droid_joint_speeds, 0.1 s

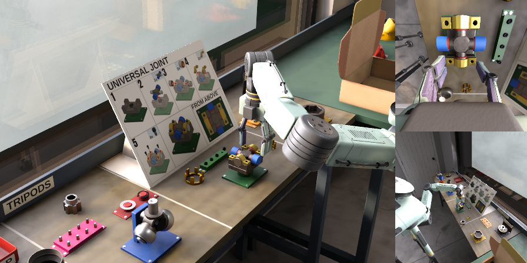R joints -48 108 77 116 -112 -94 -136, 625 -101 84, 0 0 -100, 90 -43 0, 66. Torso joints 618. Base. Camera 517 1250 876, 17 -86 -49, -98 -20 0

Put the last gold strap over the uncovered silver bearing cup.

[0.00, 0.00, 0.00, 0.00, 0.00, 0.00, 0.00, 0.36, 0.000, 0.000, 0.000, 0.00]
